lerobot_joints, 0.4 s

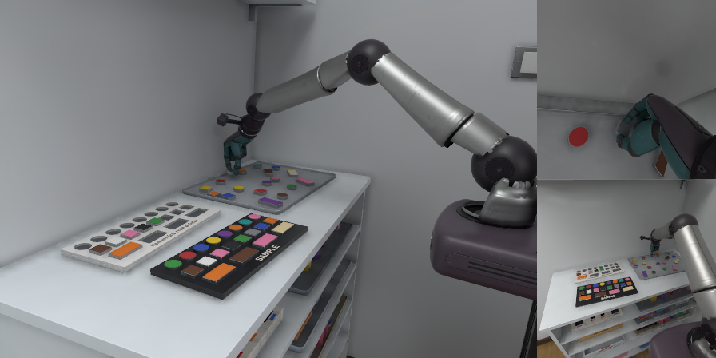R joints 4 59 -6 53 -11 33 26, 791 -109 32, 0 0 -100, 91 -42 0, 11, tips 15 29 124, 15 67 125, 6 44 68, -10 40 59, -21 40 54. Torso joints 574. Base. Camera 36 931 362, 50 -83 -27, -85 -53 5
{"j1.pos": 4.2, "j2.pos": 58.7, "j3.pos": -6.2, "j4.pos": 53.4, "j5.pos": -10.9, "j6.pos": 33.0, "j7.pos": 26.2, "grip.pos": 12, "thumb_x.pos": 15.1, "thumb_y.pos": 28.8, "thumb_z.pos": 123.9, "index_x.pos": 14.8, "index_y.pos": 66.8, "index_z.pos": 125.0, "middle_x.pos": 6.4, "middle_y.pos": 43.5, "middle_z.pos": 67.5, "ring_x.pos": -9.7, "ring_y.pos": 40.4, "ring_z.pos": 59.2, "little_x.pos": -21.2, "little_y.pos": 39.9, "little_z.pos": 53.9, "t1.pos": 573.8, "forward.pos": 0.0, "left.pos": 0.0, "turn_left.pos": 0.0}

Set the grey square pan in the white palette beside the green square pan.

{"j1.pos": -1.8, "j2.pos": 51.5, "j3.pos": -5.4, "j4.pos": 62.2, "j5.pos": -11.9, "j6.pos": 31.2, "j7.pos": 25.8, "grip.pos": 0, "thumb_x.pos": 16.2, "thumb_y.pos": 39.2, "thumb_z.pos": 121.1, "index_x.pos": 16.9, "index_y.pos": 57.0, "index_z.pos": 122.4, "middle_x.pos": 6.4, "middle_y.pos": 43.5, "middle_z.pos": 64.5, "ring_x.pos": -9.8, "ring_y.pos": 41.2, "ring_z.pos": 57.8, "little_x.pos": -21.2, "little_y.pos": 40.9, "little_z.pos": 51.9, "t1.pos": 573.8, "forward.pos": 0.0, "left.pos": -0.1, "turn_left.pos": 0.0}
